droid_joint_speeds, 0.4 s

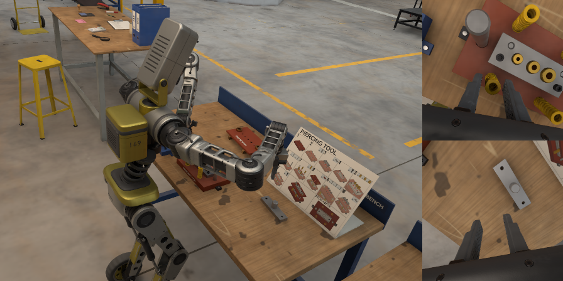R joints 115 78 -108 113 -83 94 -25, 374 -360 191, 0 0 -100, 87 -50 0, 33. L joints 116 0 -121 136 -103 63 150, 249 33 81, 26 5 -96, 25 -97 1, 33. Torso joints 414. Base. Camera -527 -1165 1032, 51 69 -51, 83 -55 10

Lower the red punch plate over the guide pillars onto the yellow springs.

[0.03, -0.08, 0.07, -0.11, 0.16, 0.04, 0.18, 0.42, 0.15, 0.12, 0.17, 0.06, 0.21, 0.05, -0.12, 0.42, 0.000, 0.000, 0.000, 0.000]
